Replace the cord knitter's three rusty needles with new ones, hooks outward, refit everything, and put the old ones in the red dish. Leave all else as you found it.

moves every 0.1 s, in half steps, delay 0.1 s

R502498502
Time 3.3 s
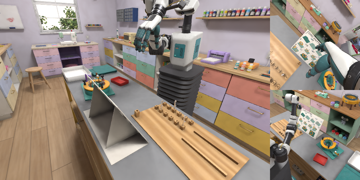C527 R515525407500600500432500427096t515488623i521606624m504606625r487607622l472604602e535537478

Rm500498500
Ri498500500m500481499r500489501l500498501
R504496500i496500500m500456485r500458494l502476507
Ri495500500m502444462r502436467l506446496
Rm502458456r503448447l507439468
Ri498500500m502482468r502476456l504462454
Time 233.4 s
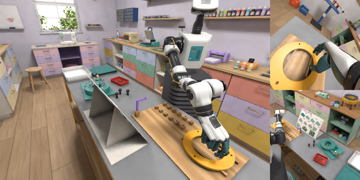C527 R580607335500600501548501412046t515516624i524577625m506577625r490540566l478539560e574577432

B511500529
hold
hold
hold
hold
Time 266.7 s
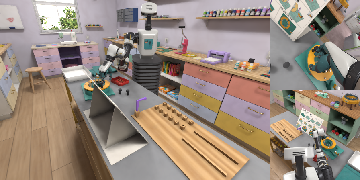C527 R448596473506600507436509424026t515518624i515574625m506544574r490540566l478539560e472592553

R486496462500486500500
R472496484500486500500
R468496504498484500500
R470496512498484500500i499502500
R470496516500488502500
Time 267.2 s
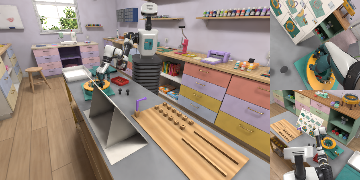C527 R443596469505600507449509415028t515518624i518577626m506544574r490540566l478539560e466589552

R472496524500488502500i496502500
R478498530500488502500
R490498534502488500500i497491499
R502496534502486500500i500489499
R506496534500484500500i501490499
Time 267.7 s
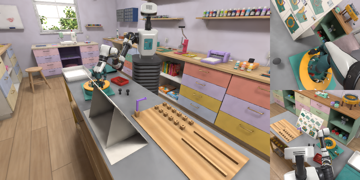C527 R438596475504600508458509410028t515518624i513578625m506544574r490540566l478539560e457591558

R516496528500484500500i501494500
R536498512500486500500
R544498490500486500500i501501500
R530496466500486500500i501502500
R504494458500484500500
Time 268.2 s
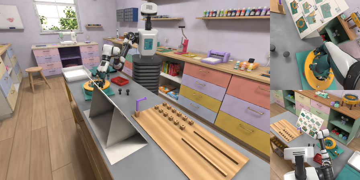C527 R445596475502600508471509405027t515518624i515575625m506544574r490540566l478539560e460592558

R480496472500484500500
R470496490500486500500i500501500
R470496500498486500500
R468496506498488502500i498504501
R466496512500488502500
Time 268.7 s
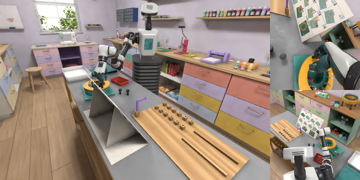C527 R439596470501600508487508401031t515518624i517583626m506544574r490540566l478539560e455588556

R472498520500488502500i497496500
R482498528500486500500i497491499
R488498532502486500500i499488499
R490496536502486500500i501487499
R504496532500484500500i501490500
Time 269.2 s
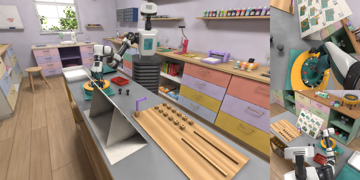C527 R433596476500600509498509400027t515517624i514576625m506544574r490540566l478539560e445587563

R532496524500484500500i501496500
R546498506500486500500i501501500
R540498478500486500500i501504500
R520496462500484500500
R496496468500484500500
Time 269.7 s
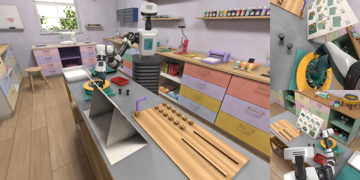C527 R441596475499600509512509401027t515518624i515576625m506544574r490540566l478539560e449588560

R482496482500488500500
R484494494
Ri498502500
hold
Ri497500500
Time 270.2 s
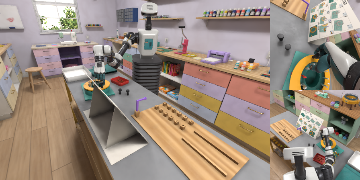C527 R440596472499600509519509402028t515518624i517578625m506544574r490540566l478539560e449585558

hold
Ri497497500
Ri497495500
R494496504500500502500i497494500
R486496502500496502500i497493499
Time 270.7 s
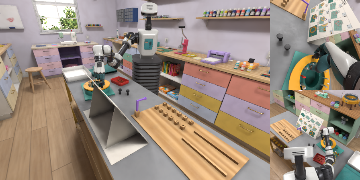C527 R439596471499600508519508402030t515518624i515581626m506544574r490540566l478539560e449585558

R478496498500492502500i498492499
R472498502500488502500i499490499
R472496508500488502500i500488499
R472496518500488502500i501486499
R478496524500486500500i502485499
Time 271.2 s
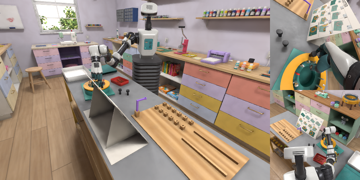C527 R433596471497600508530508405031t515517624i513583625m506544574r490540566l478539560e444582558

R480496528502484500500i502483499
R486496530500484500500
R508498532500484500500i501495499
R534498530500486500500i500505500
R544498506500486500500i500508501
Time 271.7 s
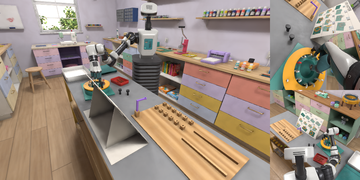C527 R434596478496600507544508410024t515518624i515570624m506544574r490540566l478539560e438582564

R540496480500486500500i500508501
R520496468502484500500
R496496468500484500500
R482494476500486500500
R476494480498486502500i498503500
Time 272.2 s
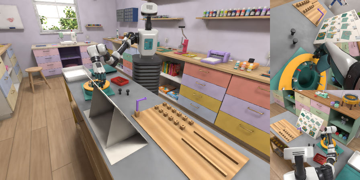C527 R437596471496600508556509417027t515518624i518576626m506544574r490540566l478539560e445579555

R470496486498486502500i498501500
R470498494500488502500i498496500
R470496506500488502500i498493500
R472496514500486502500i498490499
R468496518500486502500i500487499
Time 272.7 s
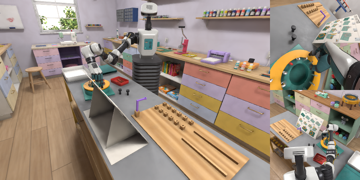C527 R430596469495600506566508425032t515517624i512585625m506544574r490540566l478539560e445572551

R472496522500486500500i502486499
R494496536500486500500i502489499
R520496544500484502500i501498500
R540496524500484502500i501503501
R546496496500486500500i500505501
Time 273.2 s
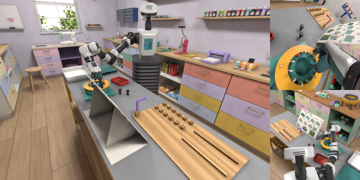C527 R432596476493600505577509436026t515518624i515574625m506544574r490540566l478539560e441575556

R532498474500486498500
R508498468500486500500
R494494470500486500500
R492494472498488500500t500501500i497501500
R506496474492492494500t500506500i498492499m500500499l501500499
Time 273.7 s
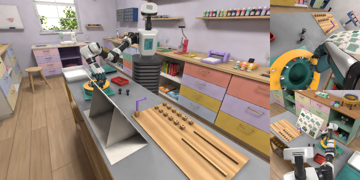C527 R435596469494600505584508447029t515518624i517580626m506544574r490540566l478539560e449566545

R518498478490498488500t501512498i500483497m500500497r500500497l501500497
R516496490492502490500t501517497i502480496
R510494500t500497500i499502500m500500501r500500501l500500501
Ri498508502r500500502l500500502
Rt500496501i499504501
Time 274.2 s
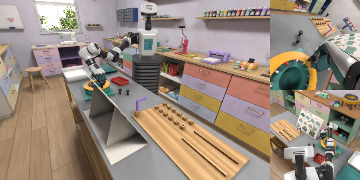C527 R437596466500600500585500447021t515522624i515572625m506544574r490540566l479539559e449566545

Rt500508499i500492499m500500499r500501499l500500499
Rt501516497i502484496m500500497r500500497l501500497
Rt500504500i500497500m500500501r500500501l500500501
Rt500498501
Rt500505499i500496499m500500501r500501500l500500501
Rt501512497i502488497m500500497r500500497l501500497
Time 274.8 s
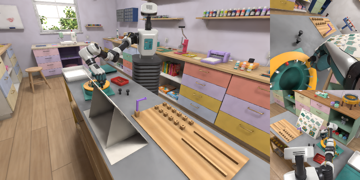C527 R437596466500600500585500447012t516528624i516566625m506544574r490540566l478539560e449566545

Rt501516496i502485496l501501497
Rm500500497r500500497l501501497
Rm500500497r500500497l501500498
Ri502486496m500500497l500500498
Rm500500497r500500497l500500498
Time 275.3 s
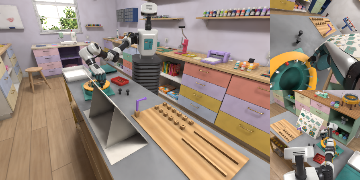C527 R437596466500600500585500447010t516529624i516565625m506544569r490540561l479539555e449566545

Rm500500497l500500498
R502496504500502500500
R502496504500520500500m500500497r500501498l500501498
R502496504500540500500
R502496504500550500500
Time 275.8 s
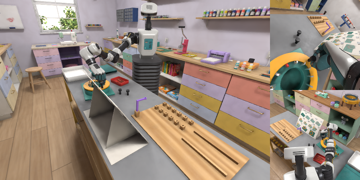C527 R437596466500600500576500435010t514529624i516565625m506544564r490541558l479540552e447571549

R502496502498550500500t503515496m500501498r499501499l500501499
R502496502498532500500
hold
Rr500501499
hold
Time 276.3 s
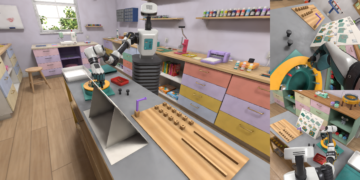C527 R437596466500600500559500419010t515529624i516565625m506545562r490542556l478541551e446577553

R504496502500504500500
R502496502500526500500
R502496502500554500500
R504498502500580500500
R504498502500594500500
